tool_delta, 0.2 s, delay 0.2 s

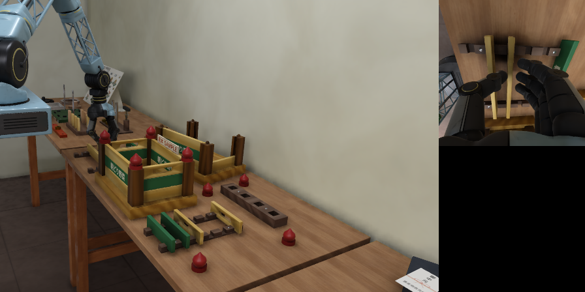R -489 563 1777, 7 100 5, 82 -9 56, 17, tips 0 -21 176, 30 19 178, 0 19 178, -30 19 178. Base. Camera 648, 2 30 95, 100 -7 0

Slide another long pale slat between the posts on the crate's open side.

R499498530500500501499t500500500i500500500m500501500r500500500 B500500500
